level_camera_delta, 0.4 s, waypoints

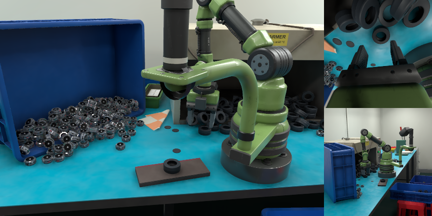R 133 339 759, 0 100 0, 95 0 -32, 58. Camera 374, 0 36 93, 100 -1 0

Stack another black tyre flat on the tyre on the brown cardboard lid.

R514522509500500500500
